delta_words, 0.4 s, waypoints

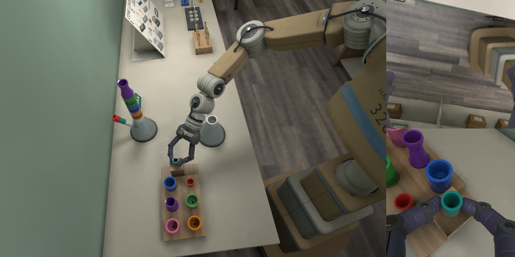R -100 783 341, -43 66 -61, -82 0 57, 16, tips 0 -16 146, 0 17 146. L 376 360 -282, 0 100 0, -34 0 94, 126, tips 0 75 146, 0 -74 147. Base. Camera 888, -4 85 52, 100 5 0

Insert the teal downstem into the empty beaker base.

R right 1 up 79 away 4 tipaway 0 close 15t500518492i500473487 L right 0 B500500500
